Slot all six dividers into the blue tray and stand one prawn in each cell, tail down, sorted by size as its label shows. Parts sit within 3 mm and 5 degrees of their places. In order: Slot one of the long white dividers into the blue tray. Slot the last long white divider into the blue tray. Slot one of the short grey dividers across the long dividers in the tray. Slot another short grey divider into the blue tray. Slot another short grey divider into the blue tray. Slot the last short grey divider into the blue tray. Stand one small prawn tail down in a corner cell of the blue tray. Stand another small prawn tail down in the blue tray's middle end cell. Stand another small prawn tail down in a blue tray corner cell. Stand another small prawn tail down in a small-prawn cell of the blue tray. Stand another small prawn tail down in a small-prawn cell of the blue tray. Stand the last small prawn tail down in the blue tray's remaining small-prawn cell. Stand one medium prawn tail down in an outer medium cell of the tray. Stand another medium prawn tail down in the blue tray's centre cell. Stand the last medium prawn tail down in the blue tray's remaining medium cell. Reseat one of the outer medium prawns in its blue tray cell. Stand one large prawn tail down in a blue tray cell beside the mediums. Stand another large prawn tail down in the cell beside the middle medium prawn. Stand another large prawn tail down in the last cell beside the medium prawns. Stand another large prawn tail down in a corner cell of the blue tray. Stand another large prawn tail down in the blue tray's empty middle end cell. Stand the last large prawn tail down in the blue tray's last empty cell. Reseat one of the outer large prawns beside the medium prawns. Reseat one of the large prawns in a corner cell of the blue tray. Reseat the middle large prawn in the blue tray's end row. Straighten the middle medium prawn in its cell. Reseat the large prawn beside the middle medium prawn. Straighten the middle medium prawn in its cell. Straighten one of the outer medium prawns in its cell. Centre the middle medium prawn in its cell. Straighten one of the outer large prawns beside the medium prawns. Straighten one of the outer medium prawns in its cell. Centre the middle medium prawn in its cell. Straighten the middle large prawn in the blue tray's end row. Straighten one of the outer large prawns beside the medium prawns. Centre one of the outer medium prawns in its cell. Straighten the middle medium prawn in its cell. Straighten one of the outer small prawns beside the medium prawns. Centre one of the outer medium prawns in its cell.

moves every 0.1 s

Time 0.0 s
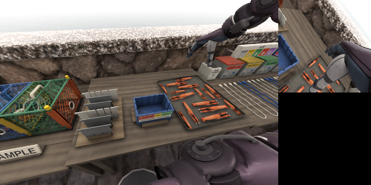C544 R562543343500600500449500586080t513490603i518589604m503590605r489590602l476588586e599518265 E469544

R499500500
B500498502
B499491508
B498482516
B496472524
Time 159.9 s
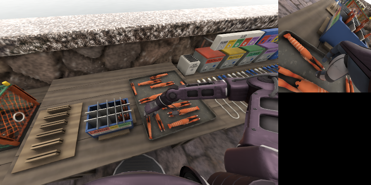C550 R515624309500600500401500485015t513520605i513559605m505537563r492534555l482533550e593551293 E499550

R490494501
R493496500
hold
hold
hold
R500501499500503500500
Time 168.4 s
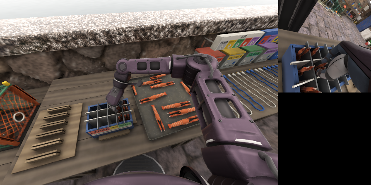C550 R475601308495600501448498414009t512524605i513555605m505537559r492534553l482533548e549547312 E499550

hold
R499500499
hold
hold
Rt499502500i500498500
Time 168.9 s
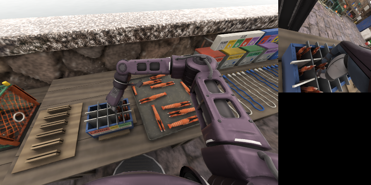C550 R475601308495600501448498414009t512524605i513555605m505537559r492534553l482533548e549548313 E499550

Rt501500500i500499500
Rt500498500i500502500
Rt500496500i500504500
Rt500494500i500506500m500500501r500500501
Rt500494500i500504500m500500502l500500501
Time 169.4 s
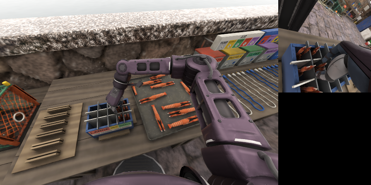C550 R475601308495600501448498414016t512519605i513560606m505537560r492534553l482533548e549548313 E499550

Rt501495500r500500502
Rt501498500m500500502
R500496499t500501500l501500501
R500490499r500499501
R498481500
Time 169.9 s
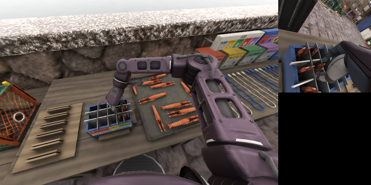C550 R475598308495600501448498414018t513518605i513561606m505537562r492534555l482533550e549547312 E499550

R496473501
R495471502
R494476502
R494484501
hold
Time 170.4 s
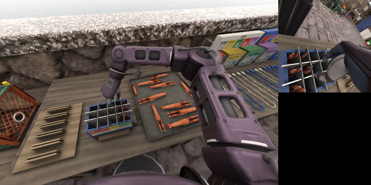C550 R473587310495600501448498414018t513518605i513561606m505537562r492533555l482533550e548542312 E499550

hold
hold
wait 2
R501501507501502500500t500506500i500494500e503497499
R503502516502505501500e505497499
R506503531504509503500t500506500i500494500
